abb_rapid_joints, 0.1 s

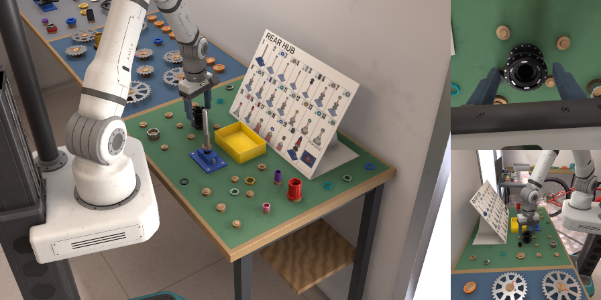R joints -49 35 116 -1 29 108, 372 358 66, 1 0 -100, -85 -53 -1, 71. Torso joints 536. Camera 106 -1068 1023, 19 77 -61, 97 -26 -3
MoveAbsJ [-49.1,34.8,115.7,-1.1,29.3,107.8], vmax, fine, tool0;
g_MoveTo 70.9;
Set_torso [535.8];

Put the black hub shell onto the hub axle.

MoveAbsJ [-48.9,34.8,115.6,-0.1,29.5,106.6], vmax, fine, tool0;
g_MoveTo 45.9;
